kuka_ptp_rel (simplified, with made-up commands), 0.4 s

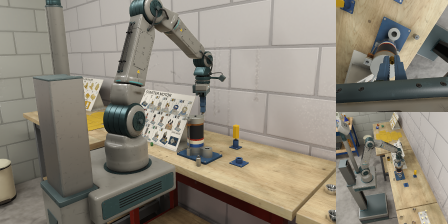R joints -18 17 -15 111 5 53 -120, 503 41 232, 0 0 -100, -86 -52 0, 9. Torso joints 580. Base. Camera -403 -743 500, 65 73 -22, 74 -67 -3

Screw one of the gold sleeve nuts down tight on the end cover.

PTP_REL {A1 -1.78, A2 -4.70, A3 3.83, A4 3.64, A5 -2.02, A6 1.18, A7 -8.57}
GRIP(0.0)
